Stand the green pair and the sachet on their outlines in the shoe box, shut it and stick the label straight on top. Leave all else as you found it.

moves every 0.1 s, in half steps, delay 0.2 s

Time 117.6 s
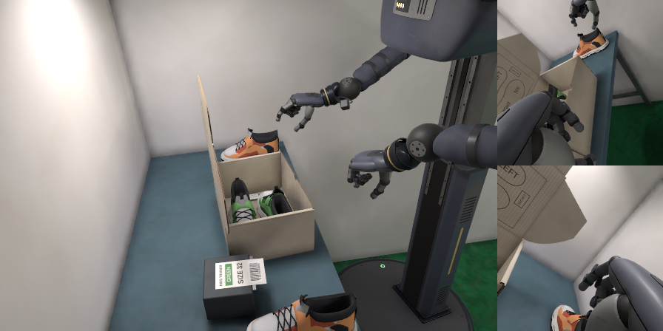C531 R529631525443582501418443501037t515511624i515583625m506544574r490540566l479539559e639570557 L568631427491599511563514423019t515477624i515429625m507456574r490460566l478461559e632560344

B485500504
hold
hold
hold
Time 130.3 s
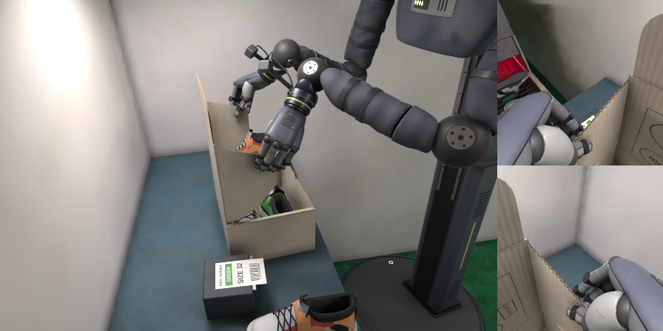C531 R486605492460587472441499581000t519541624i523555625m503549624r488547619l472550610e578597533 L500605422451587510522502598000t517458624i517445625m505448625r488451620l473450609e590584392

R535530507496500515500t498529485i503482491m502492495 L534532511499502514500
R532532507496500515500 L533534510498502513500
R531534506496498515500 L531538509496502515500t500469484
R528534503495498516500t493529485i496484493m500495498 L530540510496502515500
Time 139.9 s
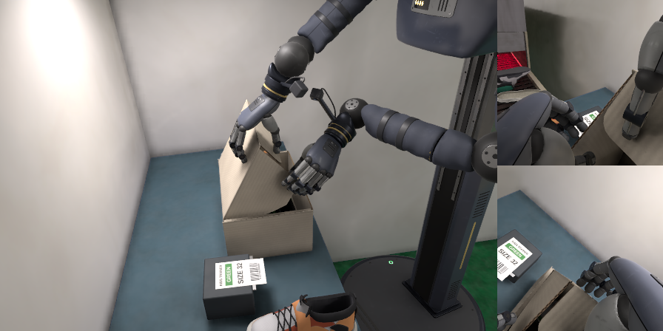C531 R500606433509600502402509481064t515507625i521586625m504586625r487586622l472589609e532572516 L518619425430571504519513597026t515474624i521432625m504432625r488433622l473431609e610592388

L536498459492508481500e519482452
L523520437490516477500e527474435
L517528415490522477500e536462417
L519526402490524477500e540448407
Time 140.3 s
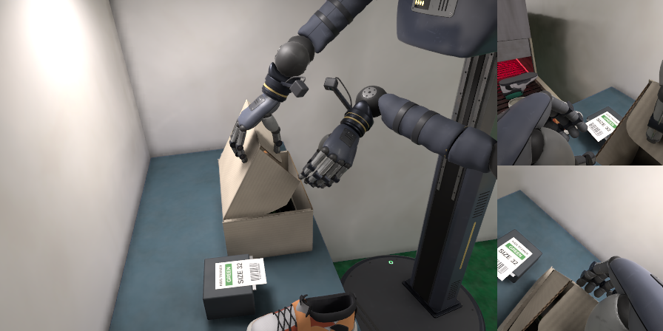C531 R500606434509600502402509481064t515507624i521586625m504586625r487586622l472589609e532572516 L527615421436577504524515596026t515474624i521432625m504432625r488433622l473431609e614590382

L523522400489524479500e541438410
R504506501499502502500 L525518401489522479500e542434419
R511512506499506504500t500503501 L525516401489522479500e542432429
R524522508499508512500 L525516401489522479500e541430436
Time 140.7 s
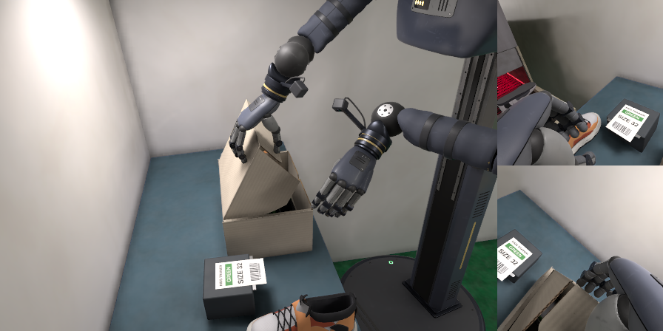C531 R500606433509600502402509481065t515507624i521586625m504586625r487586622l472589609e532572516 L533622398454588507545517588026t515474624i521432625m504432625r488433622l473431609e624575358

R537536511497510520500 L527518402487520480500e537432445
R543546513497508528500t500504500i500499500 L528518403487518480500
R544552511496504532500 L530518405486516479500
R541556509496502535500 L524518413484514478500
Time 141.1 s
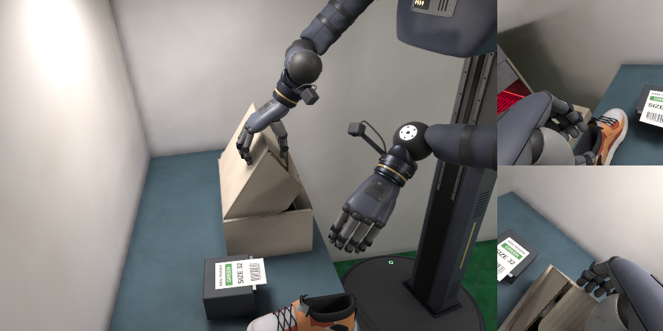C531 R506611435497600500401497487066t515506625i521587625m504587625r487586622l472589609e537578519 L539626376469595505561516577026t515474624i521432625m504432625r488433622l473431609e633560346

R537560508496500535500 L521522426484516478500
R531560506496500532500i500498500e530522507 L515518444485514481500
R524556505497500528500t499505500 L507512468488510486500
R519550505496500525500i499497500 L502508487492506491500
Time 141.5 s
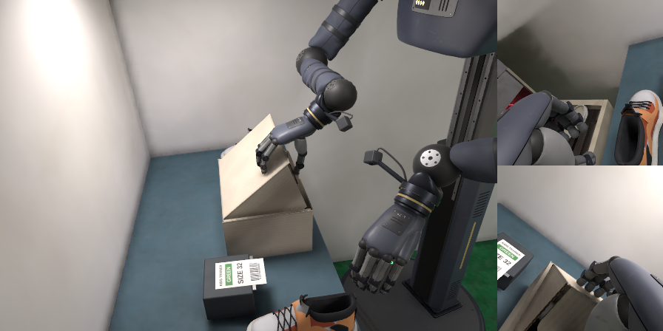C531 R514623436471596497405471488066t515506624i521588625m504587625r487586622l472589609e545584522 L545631357485599496572514568026t515474624i521432625m504432625r488433622l473431609e636553342

R515546504497500520500m500498500
R513538502498500516500t499495501i499507501m500508501r500509500l500508497
R513528502498500509500t499493501i500509501m500510501r500510500
R513518502t500493500i500509500m500510500
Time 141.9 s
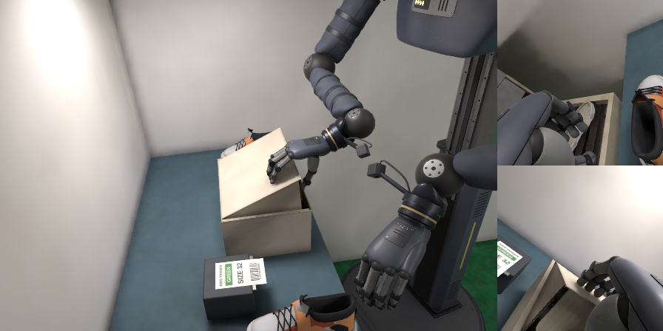C531 R517632437454589495412454489067t515506624i521588625m504588625r487587622l472589609e550587521 L546632354490599491576513564026t515474624i521432625m504432625r488433622l473431609e636553342

R512510501501500496500t500496499m500506499
R513506502502500491500t501501500i500499500m500499500r500496500l500497501
R514504501501500488500t501506501i500495501m500495500 L500500500
R516506502501500488500r500499500
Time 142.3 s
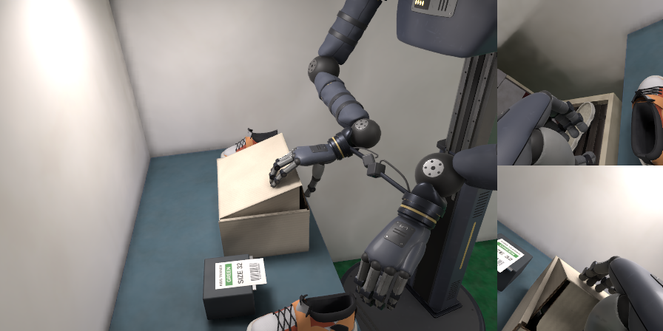C531 R519635437453588495413453490086t514499625i521599625m504600625r487596622l472596606e552588521 L546632354490599491576513564026t515474624i521432625m504432625r488433622l473431609e636553342

R516506502501500488500i500496501m500496500r500499500
R516510502502500484500e496498502
R515516504502500481500
R513524502502500484500r500499500
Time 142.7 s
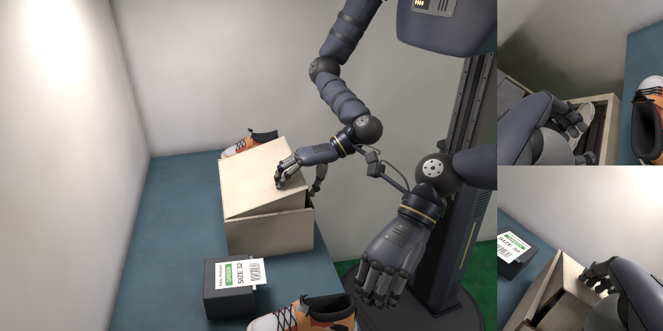C531 R524637437462592495408461489077t515504626i521596626m504596625r487593622l472593607e552589522 L546632354490599492576513564026t515474624i521432625m504432625r488433622l473431609e636553342

R512530501502500491500
R512530501501500496500t500502500i500497500m500498500r500502500l500504499 L500500500
R509530502t500503500i500497500m500497500
R507524500t500504500i500496500
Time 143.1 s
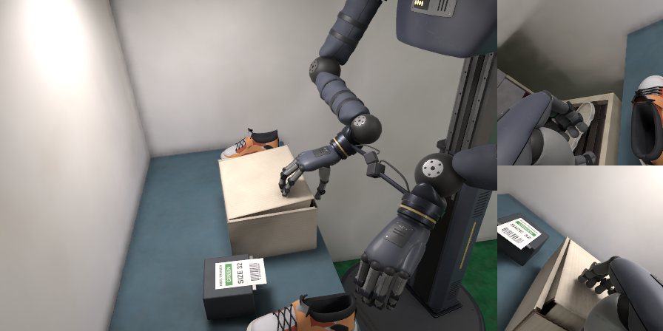C531 R526642438470595497405470489076t515504626i521595626m504596625r487593622l472593607e554590522 L546632354490599491576513564026t515474624i521432625m504432625r488433622l473431609e636553342

R504516501t500492499i501502499m500501500r500502500
Ri501504499
R500506500
hold
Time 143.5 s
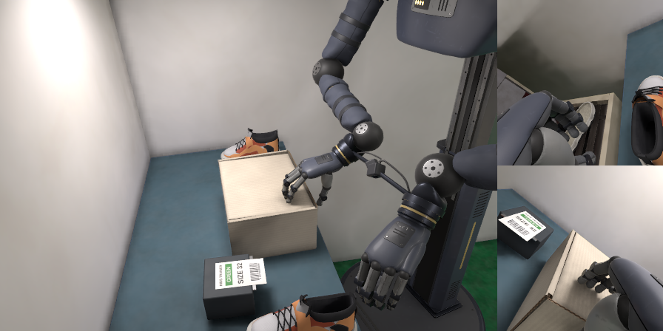C531 R528646438471596497405470489077t515503625i521594626m504596625r487595622l472597606e556590521 L546632354490599491576513564026t515474624i521432625m504432625r488433622l473431609e636553342

Ri499500500m501499501
Ri500499500
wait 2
Rm501499501
hold
L497500500
hold
Rm501498501
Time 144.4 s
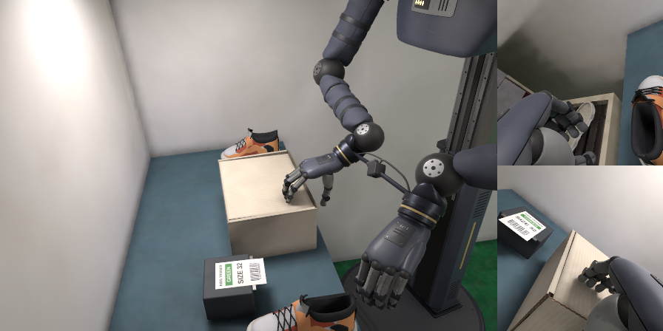C531 R528646438470595497405470489083t515498625i521596625m504597625r487596622l472597606e556590521 L546632354490599491576513564026t515474624i521432625m504432625r488433622l473431609e635553342

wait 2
R497500500
R497492500m502498501
R498474503
R501454506499500502500m500500499e484492511
R502434514500500507500m499501499e479488517
